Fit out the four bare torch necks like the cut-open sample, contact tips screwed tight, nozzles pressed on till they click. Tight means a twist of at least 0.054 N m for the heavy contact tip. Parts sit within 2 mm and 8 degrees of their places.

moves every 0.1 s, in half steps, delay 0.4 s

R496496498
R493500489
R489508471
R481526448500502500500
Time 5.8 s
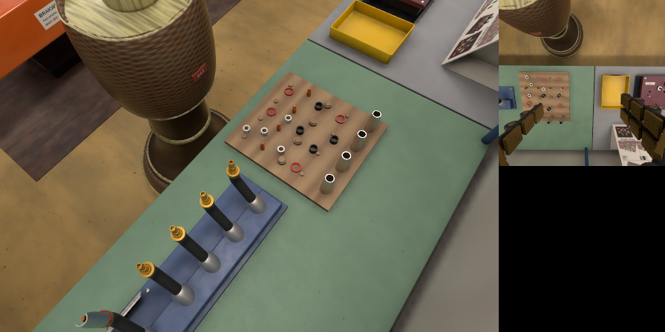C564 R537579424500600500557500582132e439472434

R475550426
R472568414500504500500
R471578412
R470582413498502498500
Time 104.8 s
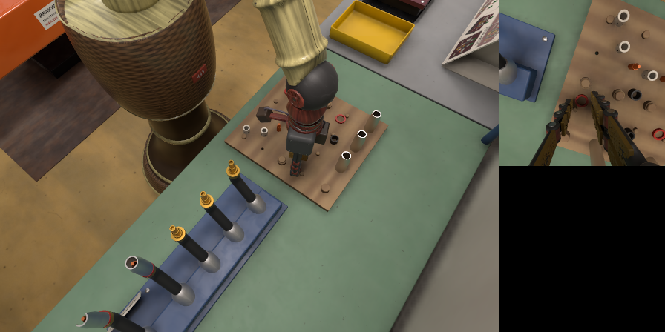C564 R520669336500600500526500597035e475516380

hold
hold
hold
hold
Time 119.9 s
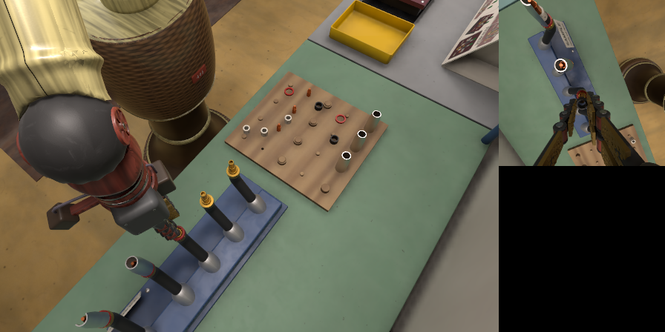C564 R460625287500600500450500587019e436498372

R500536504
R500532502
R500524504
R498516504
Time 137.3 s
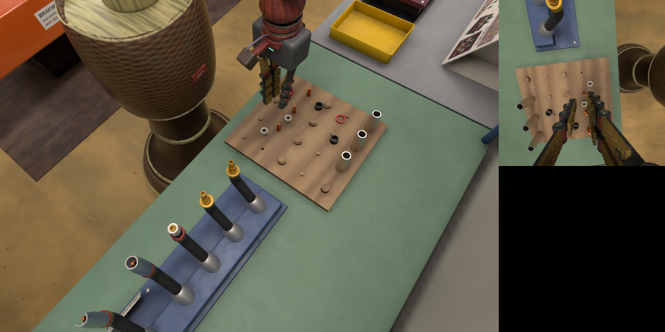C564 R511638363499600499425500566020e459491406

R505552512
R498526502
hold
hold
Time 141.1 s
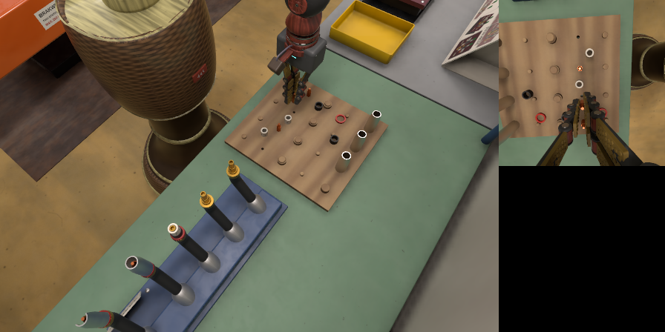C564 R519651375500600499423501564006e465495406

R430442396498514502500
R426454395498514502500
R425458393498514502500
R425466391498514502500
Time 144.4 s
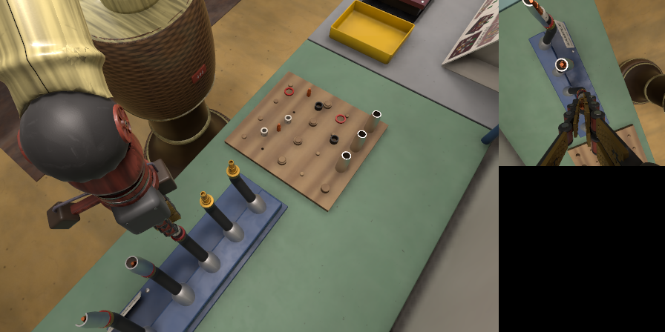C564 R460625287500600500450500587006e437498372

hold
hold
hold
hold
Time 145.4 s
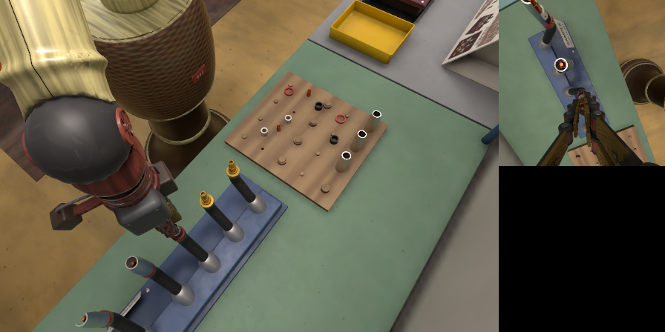C564 R460626286500600499453500588006e437498371

R499496506500610500500
R499496506500610500500
R501496506500612500500
R501496506500612500500
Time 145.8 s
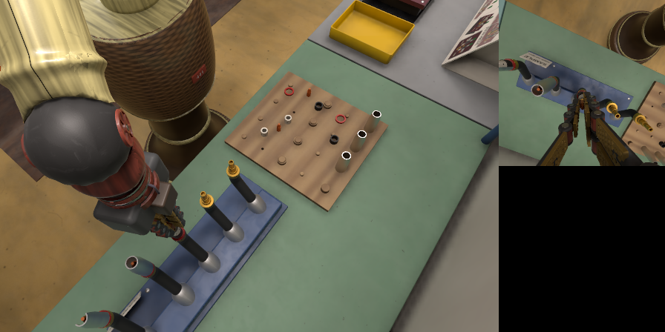C564 R460626286500600500530500595006e437498371

R501496506500610498500
R501496506500610498500
R501496506500612500500
R503496506500612500500
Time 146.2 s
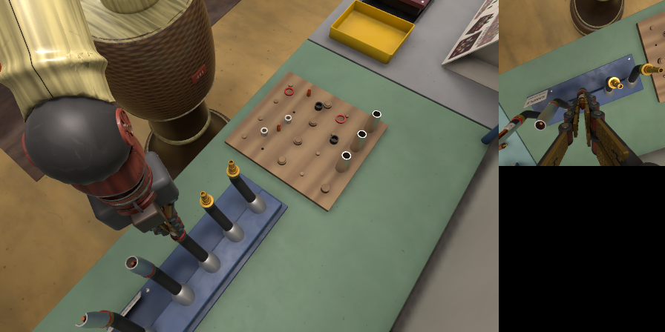C564 R460626287499600500590501544006e437498371

R503496506500610500500
R503496506500610500500
R502496504500612500500
R502496504498612500500
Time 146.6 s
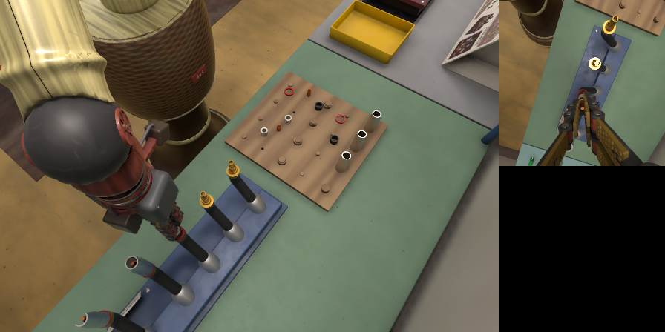C564 R460626287499600500593501464006e437498371

R502496504498610500500
R502496504500610500500
R502496504500612500500
R502496502498612500500
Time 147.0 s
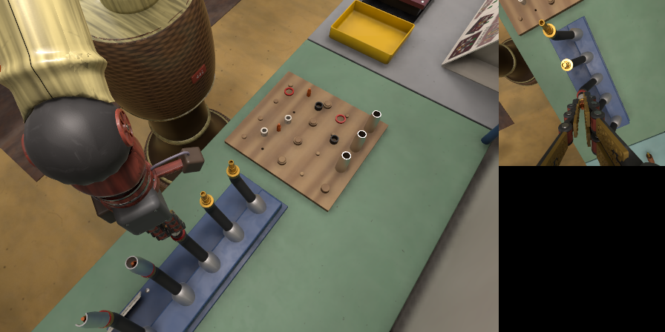C564 R460626287500600500538501408006e437498371

R502496502498606500500
R502496502500584500500
R502496502500558500500
R500494502500530500500
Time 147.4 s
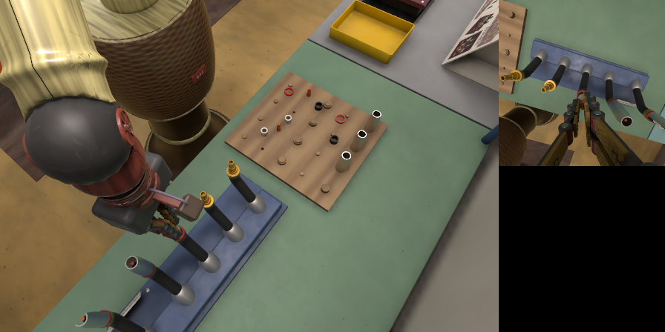C564 R460626287500600500459500409006e437498371

R500490502
R500490504500502500500
hold
hold
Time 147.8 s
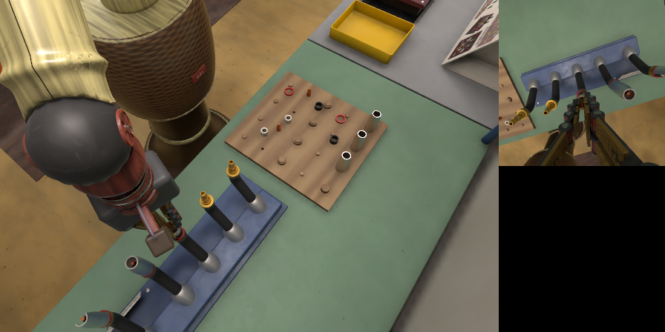C564 R460626287500600500417500444006e437498371

R500492504
R500496504500500500515
R500496502500500500511
hold
hold
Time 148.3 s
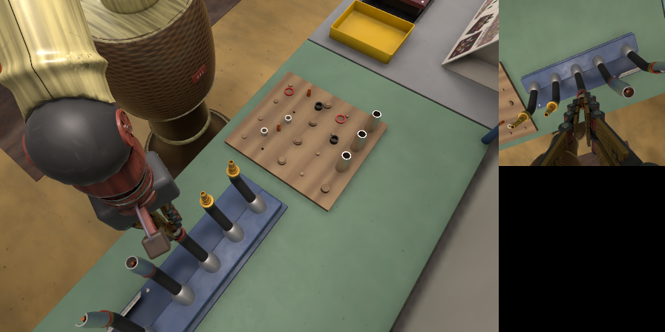C564 R460626287500600500416500445006e437498371

hold
hold
hold
hold
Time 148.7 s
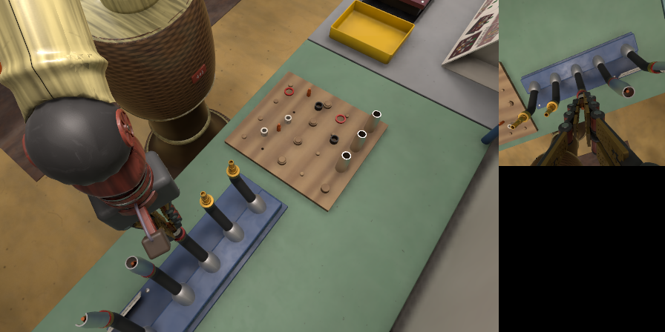C564 R460626287500600500416500446007e437498371

R498496504500492500500
R500496504500452500500
R500496504500410500500
R500496504500390500500
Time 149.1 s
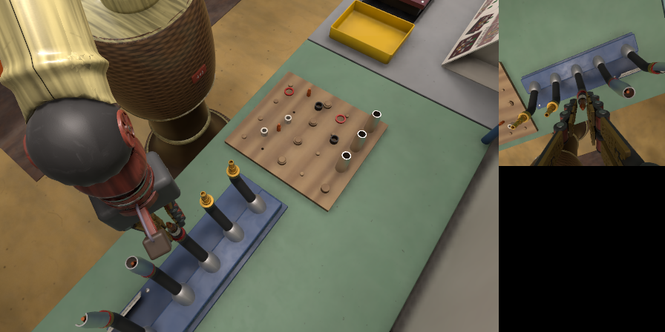C564 R460626287500600500416500445018e437498371

R498496504500386500500
R498496504500384498500
R498496504500384498500
R496496504500386500500
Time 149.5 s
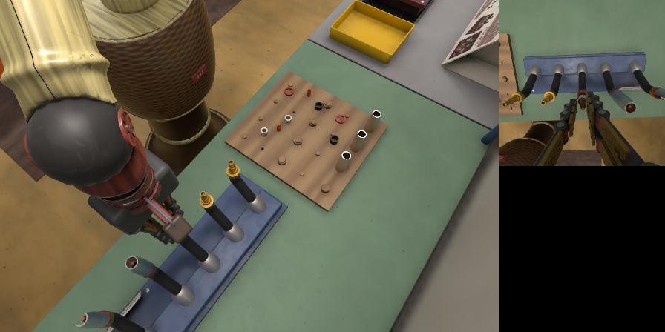C564 R460626287500600501456500410018e437498371

R498496502500386500500
R498496502500386500500
R498496502500384500500
R498496502500384500500
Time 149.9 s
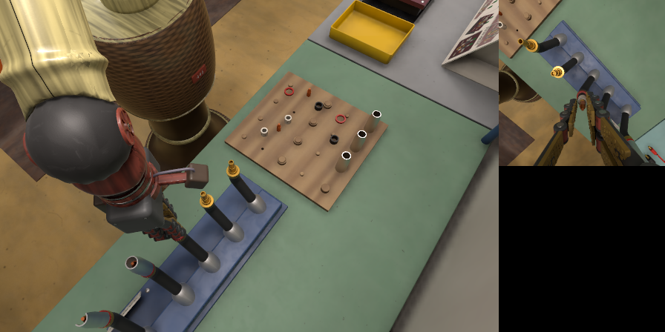C564 R460626287500600500538500408018e437498371

R498496502500386500500
R498496502500386500500
R498496502500384500500
R500496502500384500500
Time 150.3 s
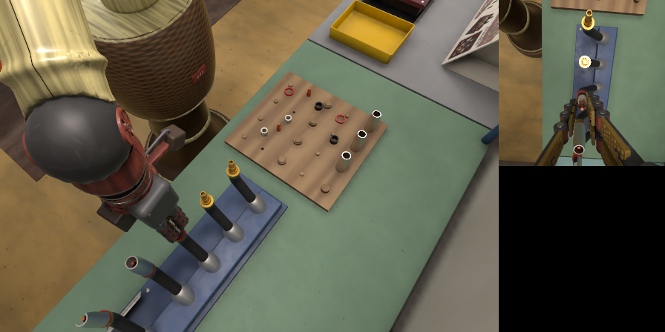C564 R460626287500600500591500458018e437498371

R500496502500386500500
R500496502500386500500
R500496502500386500500
R500496502500384500500
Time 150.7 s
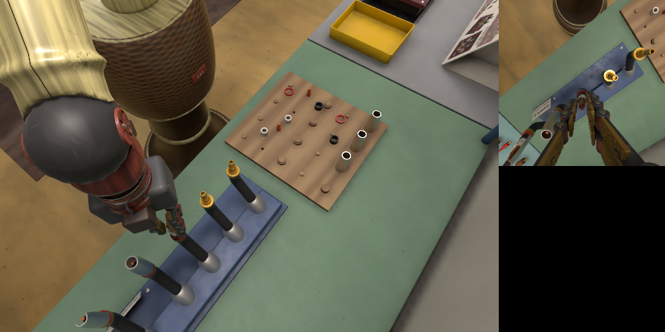C564 R460626287500600500592500540018e437498371

R500498502500384500500
R500498502500386500500
R500496504500386500500
R500494504500386500500
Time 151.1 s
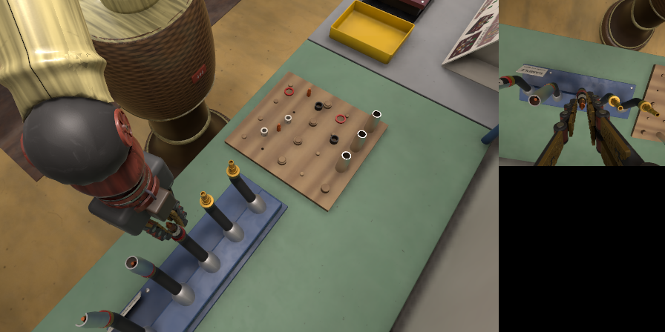C564 R460626287500600500521500598018e437498371

R500496504500390500500
R500496504500412500500
R500496502500440500482
R500496502500470500500
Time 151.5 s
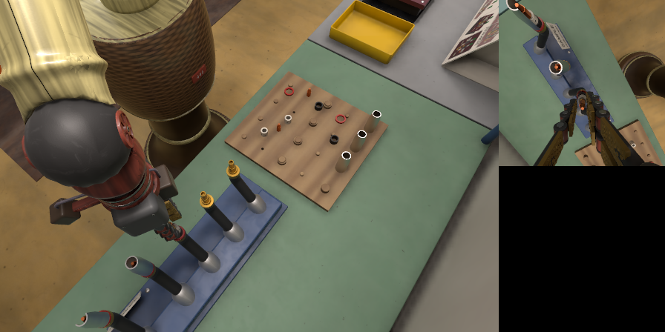C564 R460626286500600500450500587018e437498371

R500496502500490500500
R498496504
R498496504
hold
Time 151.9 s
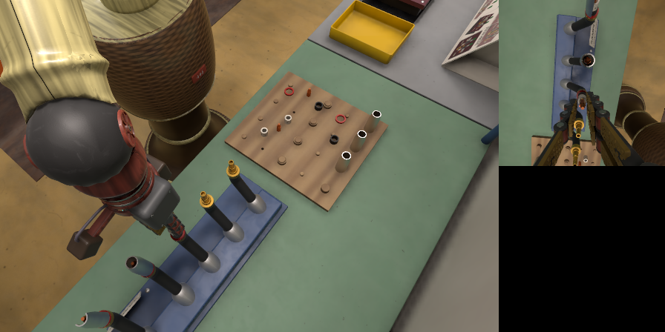C564 R460626286499600500411499545018e437498371

hold
hold
hold
hold
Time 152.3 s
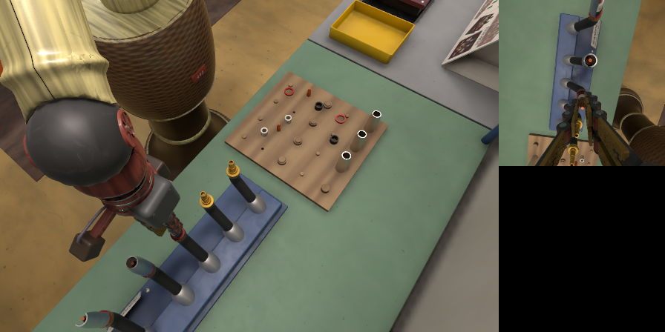C564 R460626287499600500411499545009e437498371

hold
hold
hold
hold
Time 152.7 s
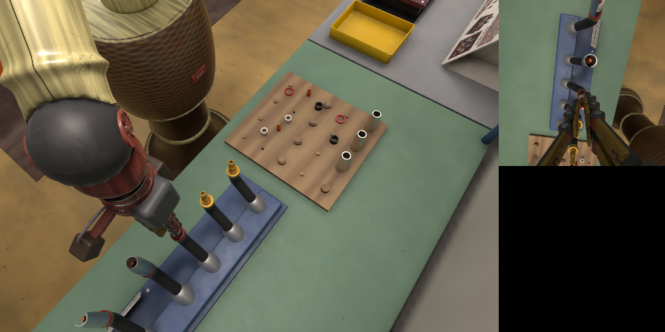C564 R460626287500600500411499545007e437498371

R501494506
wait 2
R499494506500546500500
R499494506500594500500
R499494506500614500500
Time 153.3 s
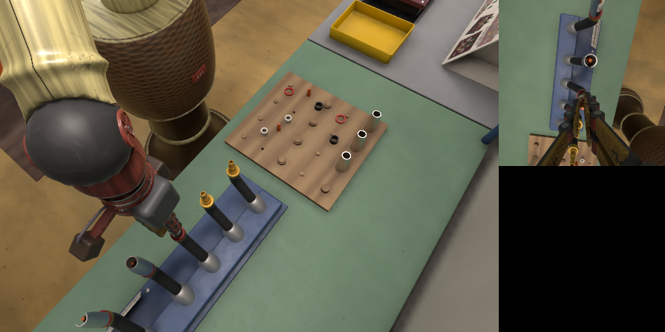C564 R460626287500600500411500545007e437498371

R499494506500616500500
R499494506500616500500
R499494506500616500500
R499494508500616500500
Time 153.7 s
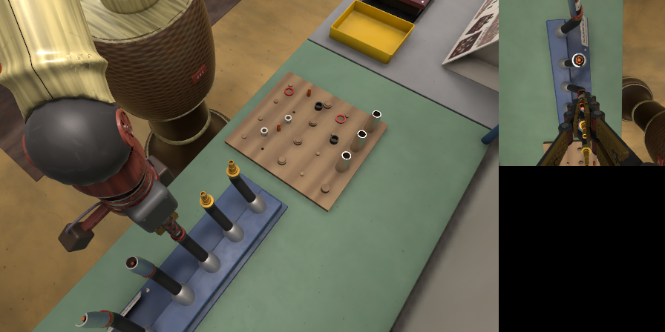C564 R460626286500600500430500571006e437498371

R499494508500616500500
R499494508502616500500
R499494508502616500500
R501494508500618500500
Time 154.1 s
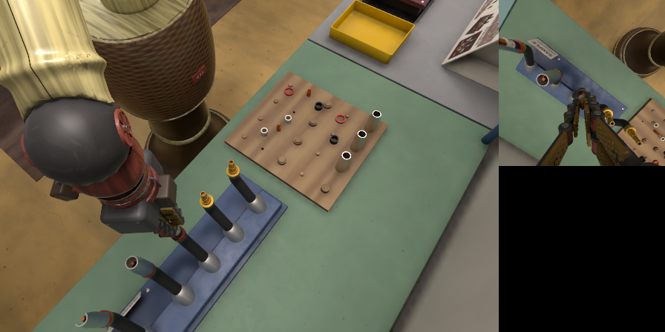C564 R460626286500600500516500599006e436498372

R501494508500618500500
R501494508502616500500
R501494508502616500500
R501494508500616500500
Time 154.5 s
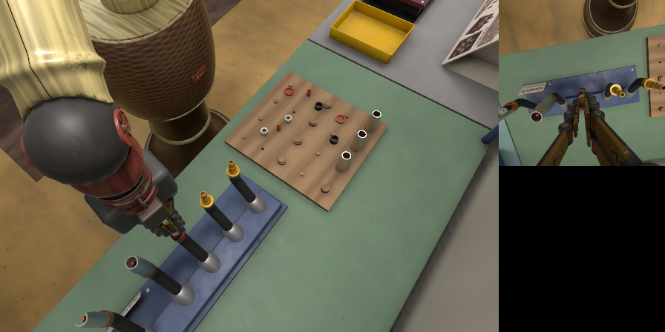C564 R460626287500600500585500553006e436498372

R503494508500616500500
R503494508500616500500
R503494508500616500500
R503494508500616500500
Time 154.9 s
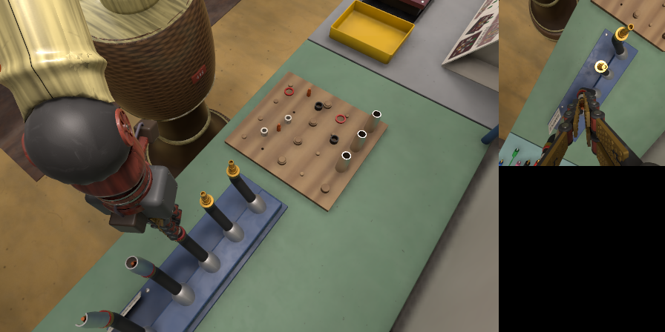C564 R459626287500600500596500472006e437498372

R503494506500616500500
R503494506500616500500
R503494506500616500500
R503494506500618500500
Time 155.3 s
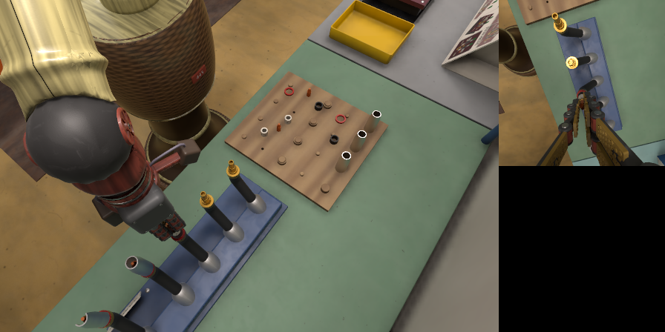C564 R460626287499600500552500415006e437498372

R503494506500612500500
R503494506500588500500
R501494506500562500515
R501494506500532500511
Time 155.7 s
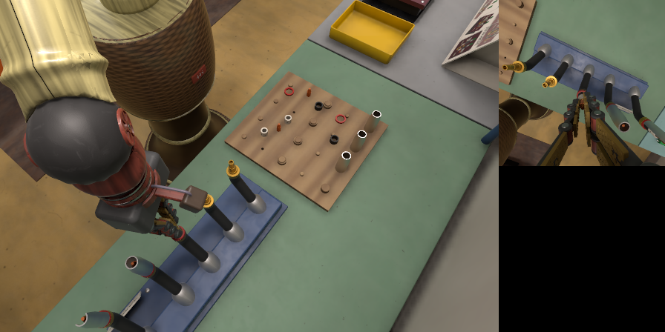C564 R460626287500600500471500404006e437498372

R501494506500512500500
hold
hold
hold
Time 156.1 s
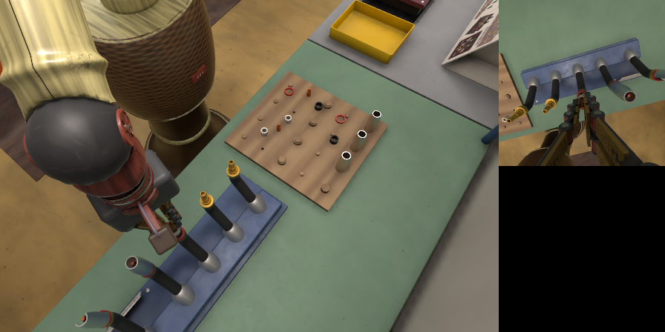C564 R460626287500600500419500441006e437498372

R498498502500492500500
R498498502500454500500
R500496502500410500500
R500496504500388500500
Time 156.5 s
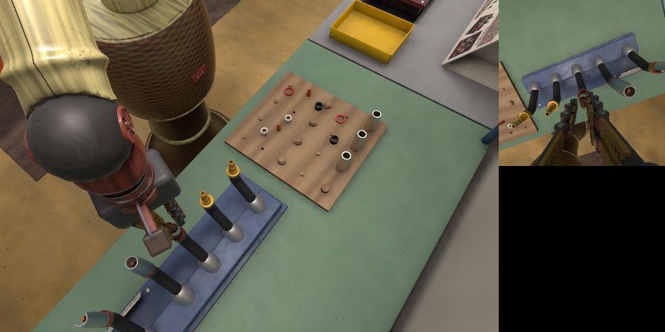C564 R460626287500600500416500445018e437498372

R498496504500386500500
R498496504500386500500
R498496502500386500500
R498496502500384500500
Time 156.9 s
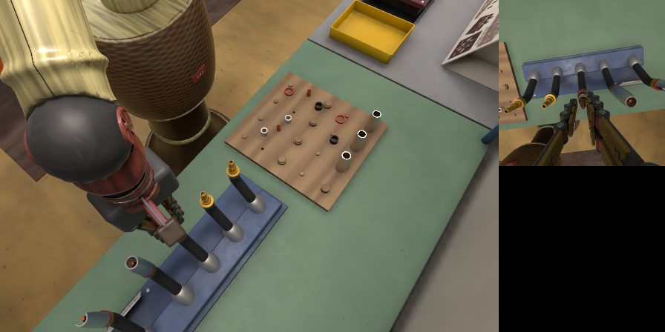C564 R460626287500600500439500421018e437498372

R498496504500384500500
R498496504500386500500
R498496502500386500500
R498496502502384500500
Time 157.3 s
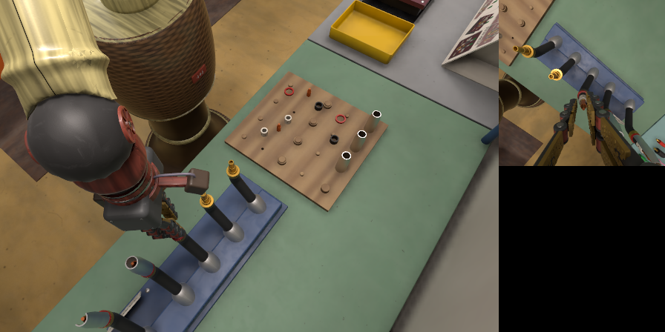C564 R460626287500600500518500402018e437498372

R498496502502384500500
R498496502500386500500
R500496502500386500500
R500496502500386500500
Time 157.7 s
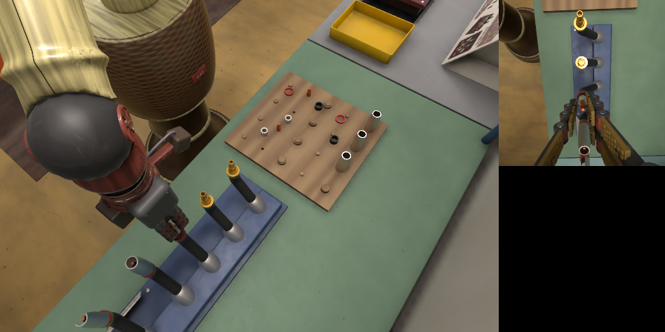C564 R460626287500600500585500448018e437498372

R500496502500384500500
R498496502500384500500
R498496502500386500500
R500496502500386500500
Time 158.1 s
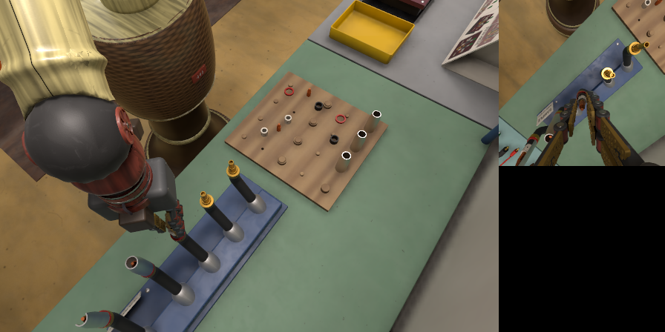C564 R460626287500600500592500539018e437498371

R500496502500386500500
R502496502500384500500
R500496502500384500500
R500496504500386500500
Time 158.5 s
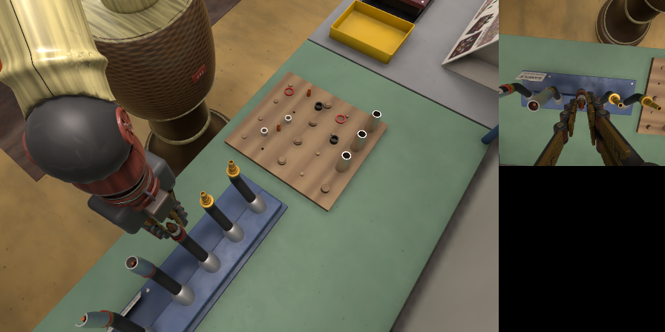C564 R460626287500600500542500591018e437498371

R500496504500390500500
R500496504500412500500
R500496502500440500482
R500496502500470500500
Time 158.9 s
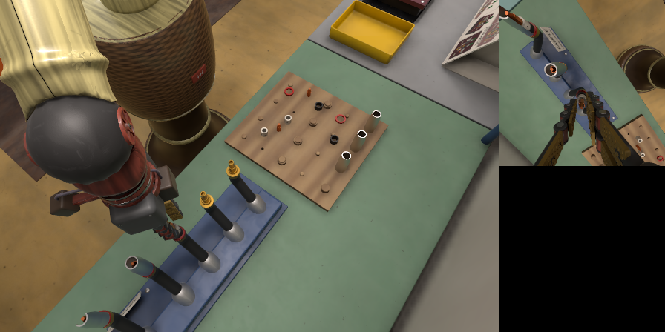C564 R460626287499600500459500591018e437498371

hold
hold
hold
hold
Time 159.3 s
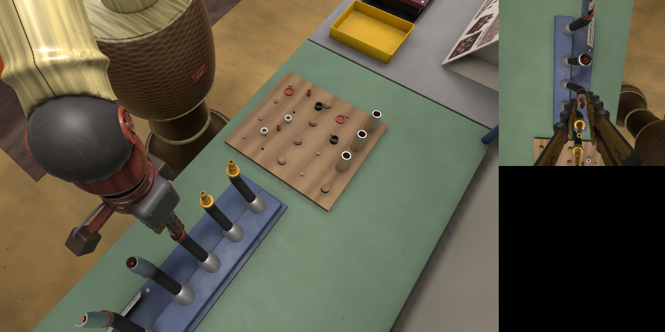C564 R460626287499600500413500549018e437498371

hold
hold
hold
hold
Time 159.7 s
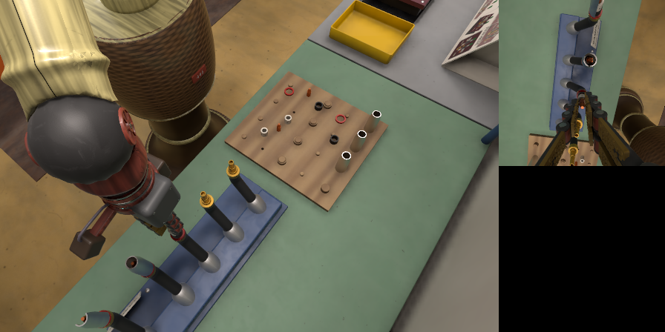C564 R460626287499600500411499545010e437498371

hold
hold
R499496506500546500500
R499496506500594500500
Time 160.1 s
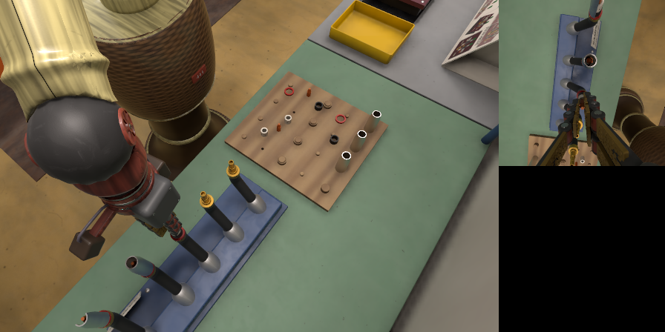C564 R460626287499600500411500545007e437498371

R499496506500614500500
R499496506500616500500
R499496506500616500500
R499496506500616500500
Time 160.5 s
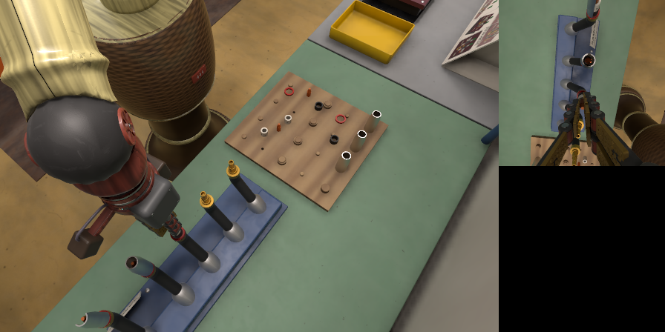C564 R460626287500600499423500563007e437498372

R499496508500616500500
R499496508500618500500
R499496508500618500500
R499496508500616498500
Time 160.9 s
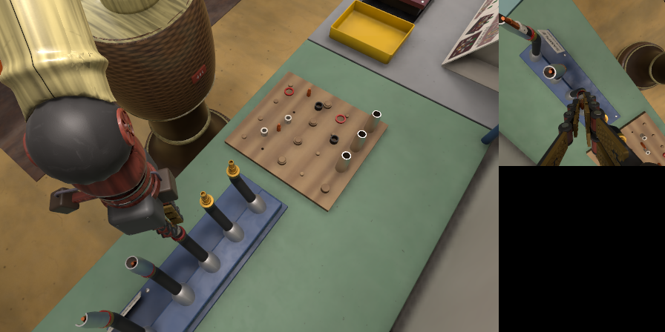C564 R460626286500600499485500599006e437498372

R499496508500616498500
R501496508502616500500
R501496508502616500500
R501496508500616500500
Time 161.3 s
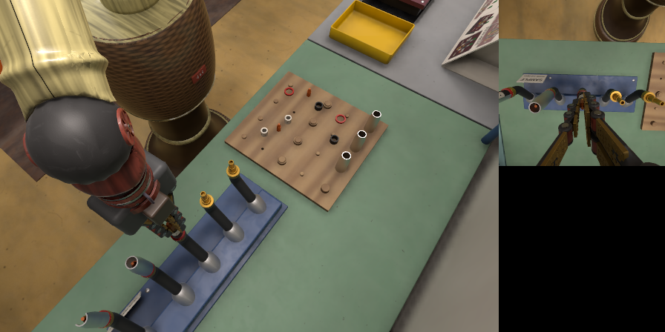C564 R460626286499600499564501577006e437498372

R501496508500618500500
R503496508500618498500
R503496508500616498500
R503496508500616500500
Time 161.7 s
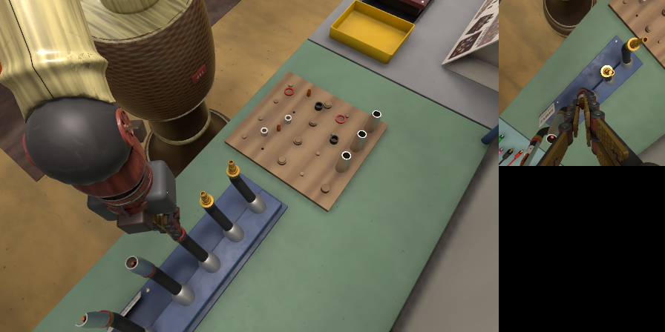C564 R459626287499600500600501504006e437498372

R503496508500616500500
R503496506500616500500
R503496506500616500500
R503496506500618500500
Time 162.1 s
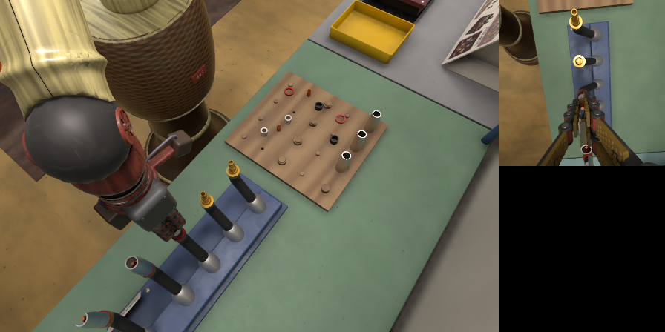C564 R460626287500600500569500428006e437498372

R503496506500618500500
R503496506500612500500
R503496506500588500500
R501496506500560500514
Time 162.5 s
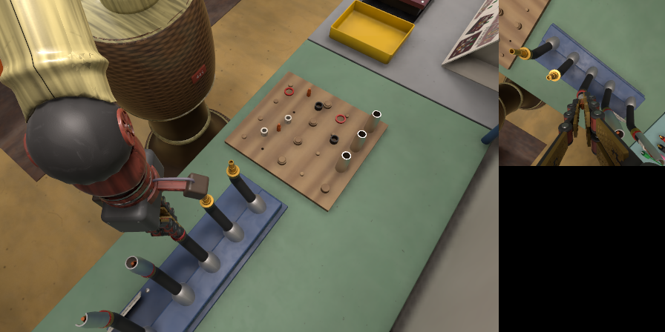C564 R460626287500600500482500402006e437498372

R501496506500532500511
hold
R501496506500504500500
hold
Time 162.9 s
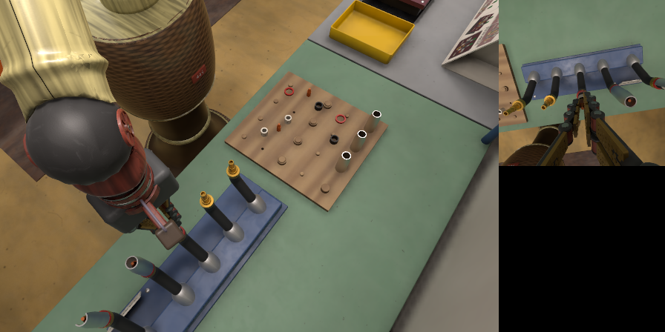C564 R460626287500600500425500434006e437498371

hold
hold
hold
R500496502500492500500
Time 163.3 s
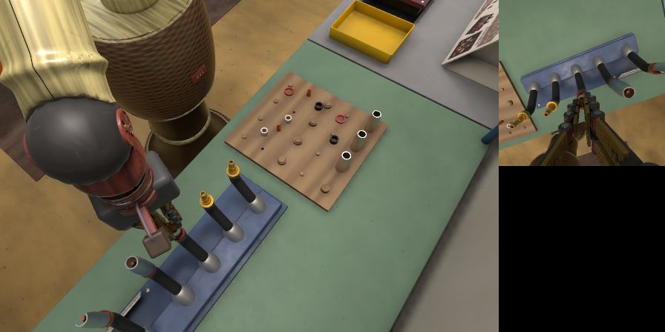C564 R460626287500600500417500445008e437498372

R500496502500452500500
R500496504500410500500
R498496504500390500500
R498496504500386500500
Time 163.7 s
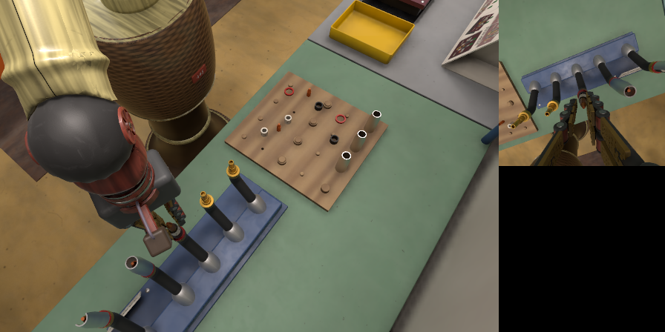C564 R460626287500600500416500445018e437498371

R498496504500386500500
R498496504500384500500
R498496502500384500500
R498496502500386500500
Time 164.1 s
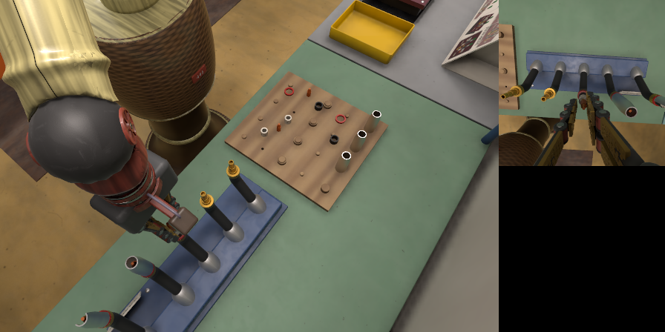C564 R460626287500600500456500410018e437498371

R498496502500386500500
R498496502502384500500
R498496502502384500500
R498498502500386500500
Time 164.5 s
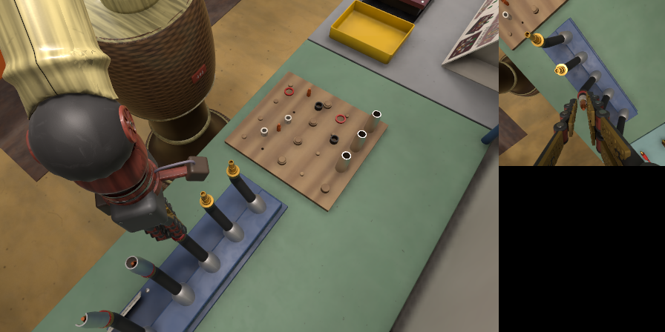C564 R460626287499600500539500408018e437498372

R498496502500386498500
R498496504500386500500
R498496502500386500500
R500496502500384500500
